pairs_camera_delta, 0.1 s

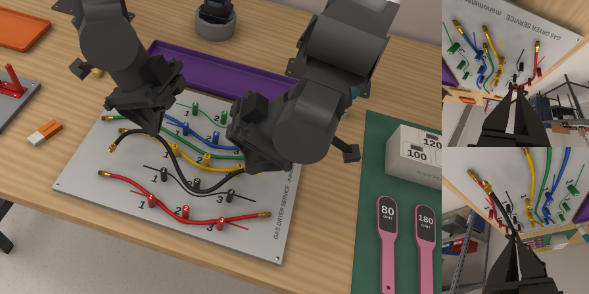R -107 -27 563, 41 70 58, 41 -71 57, 5. L 51 31 559, -59 41 70, -16 79 -60, 10. Camera 1372, 10 -58 -81

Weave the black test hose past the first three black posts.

R: position x=+0 y=+8 z=+21 rotation rx=+0.8 ry=-0.3 rz=+0.0 grip=-5 | L: position x=-4 y=+12 z=+17 rotation rx=+0.4 ry=+0.2 rz=-0.1 grip=-10
